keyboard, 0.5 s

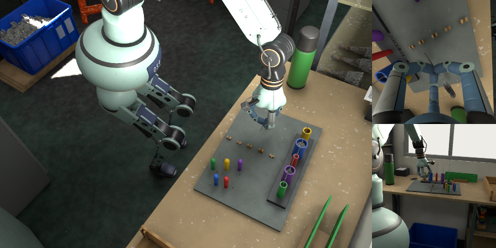R 178 830 599, -3 98 -19, -8 19 98, 0, tips 0 -8 132, 7 4 132, -7 4 132. Base. Camera 905, -6 80 59, 100 8 0

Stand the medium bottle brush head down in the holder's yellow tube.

> d39 r60 s24 k25 q16 j8 x1
